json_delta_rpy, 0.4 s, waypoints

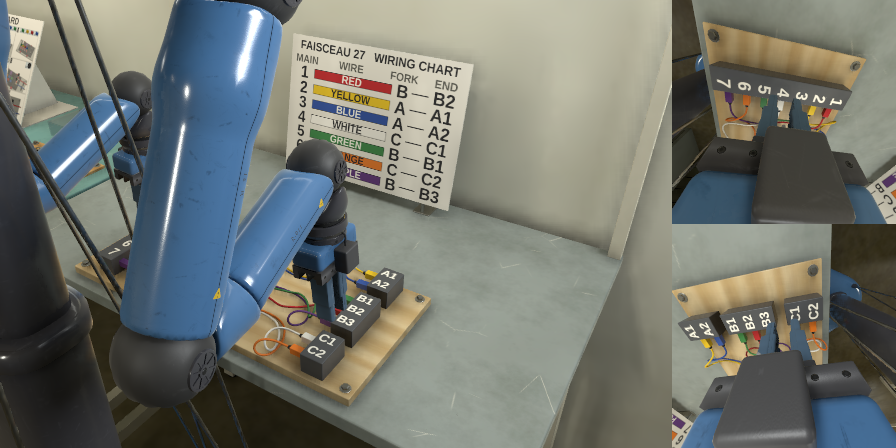R 211 -221 952, 1 -9 -100, -100 0 -1, 20. L 275 227 952, 1 6 -100, 100 0 1, 20. Base. Camera -378 -611 1534, 71 46 -53, 54 -84 0

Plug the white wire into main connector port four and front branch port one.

{"right": {"position": {"x": 36.9, "y": -64.1, "z": 13.0}, "rotation": {"roll": -3.4, "pitch": 0.4, "yaw": -0.1}}, "left": {"position": {"x": -0.5, "y": 63.2, "z": 13.1}, "rotation": {"roll": 3.3, "pitch": -0.2, "yaw": 0.0}}}
